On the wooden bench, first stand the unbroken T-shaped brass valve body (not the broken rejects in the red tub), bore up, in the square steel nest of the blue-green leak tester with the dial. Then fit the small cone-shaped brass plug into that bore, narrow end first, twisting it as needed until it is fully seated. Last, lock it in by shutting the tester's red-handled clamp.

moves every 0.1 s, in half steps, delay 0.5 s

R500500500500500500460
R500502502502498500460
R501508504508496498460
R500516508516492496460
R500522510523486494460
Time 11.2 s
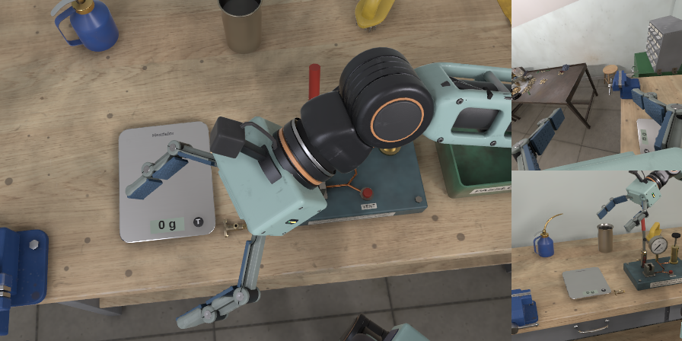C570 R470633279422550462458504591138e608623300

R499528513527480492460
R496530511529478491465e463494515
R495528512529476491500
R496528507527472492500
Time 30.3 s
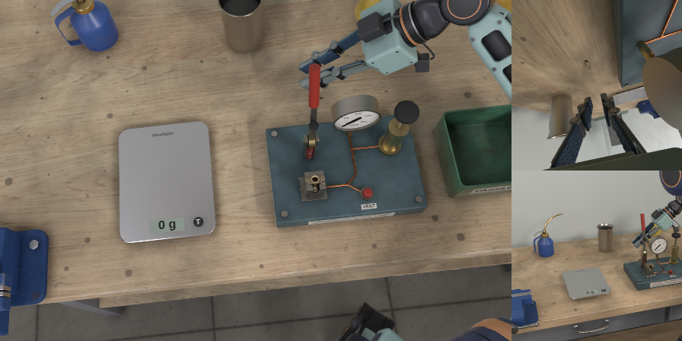C570 R519698371427568499502500400022e615680302

R511508502
R523518503
R533536502
R535552502500498502500
R527554502
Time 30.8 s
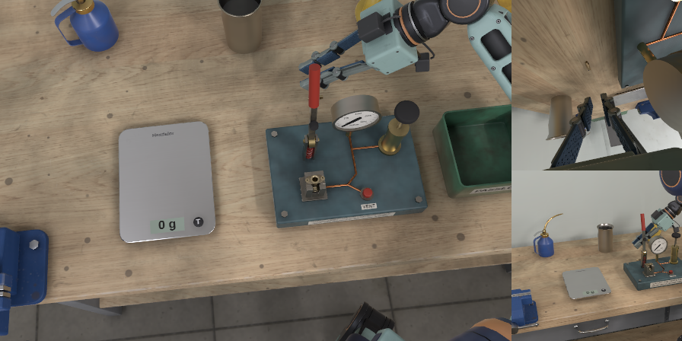C570 R519698371427568498503500400022e615680302

R516548500e509536494
R506536499
R502528500
R502514501
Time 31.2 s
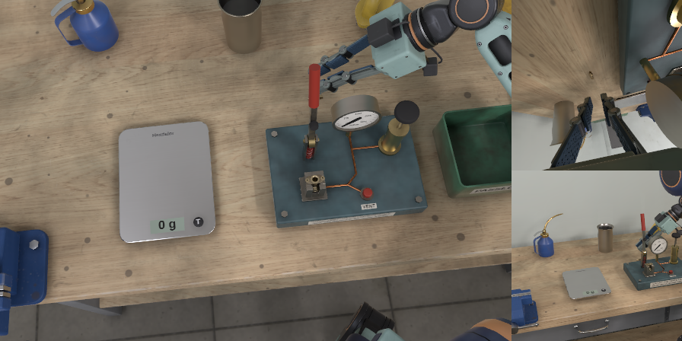C570 R525704371427568498503500400022e617683301

R500508500
R500504500
hold
R500500500500500500497
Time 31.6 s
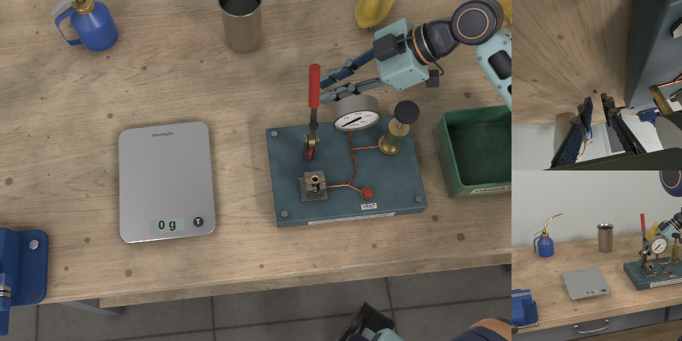C570 R528713371426568498503500400022e620690299

hold
hold
hold
hold
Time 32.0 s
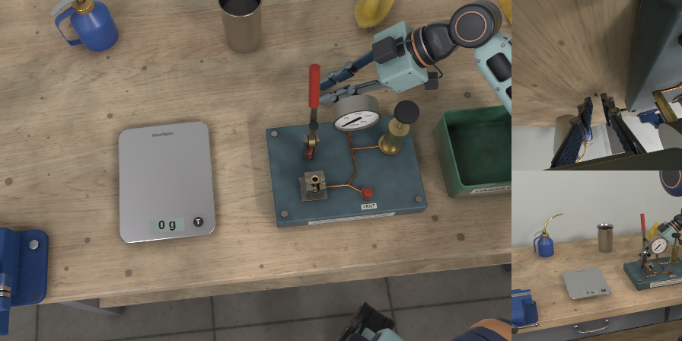C570 R528715371426568498503500400022e620691299

R500504500500500498500
R500508500500502498500
R500508500
R500506500
hold
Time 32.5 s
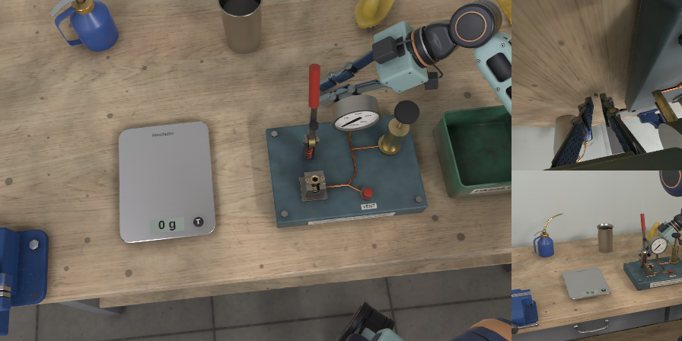C570 R528715371426568498503500400019e620691299

hold
R500500498500500500481
hold
R500500500
